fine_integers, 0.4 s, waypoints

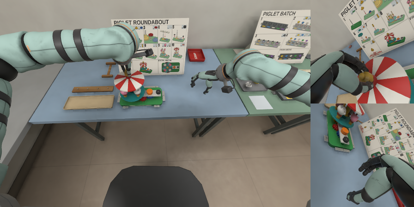R 514 -196 122, 0 0 -100, 70 71 0, 51, tips 13 8 105, 20 71 105, 5 71 106. L 544 129 188, 0 0 -100, -86 -50 0, 20, tips 13 -23 104, 20 -54 105, 5 -56 105. Base. Head 1 46. Camera 171 2 517, 54 1 -84, 2 -100 0
51366,-19644,12165,-11879,-29039,45,5051,1290,785,10458,2030,7068,10532,536,7124,10567,54386,12948,18765,27216,-15634,39,1968,1292,-2254,10424,2047,-5409,10509,485,-5555,10496,0,0,0,166,8032

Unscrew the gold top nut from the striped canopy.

51346,-19678,12168,-11878,-29034,24,5044,1229,755,10456,2025,7033,10527,533,7143,10570,54312,12797,18828,26868,-16228,24,527,1392,-2575,10291,2024,-5240,10475,487,-5408,10380,-6,19,0,169,8026
